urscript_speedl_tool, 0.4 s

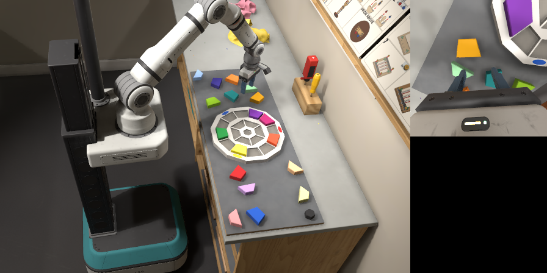R 269 1234 1452, 0 100 -1, -61 -1 -79, 59. Base. Camera 1311, 4 74 68, 100 -6 0

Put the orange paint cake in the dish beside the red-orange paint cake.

speedl(in_tool([-0.211, -0.120, 0.012, -0.01, 0.01, -0.31]), a=5)
rq_move(118)
set_base([0.000, 0.000, 0.000])
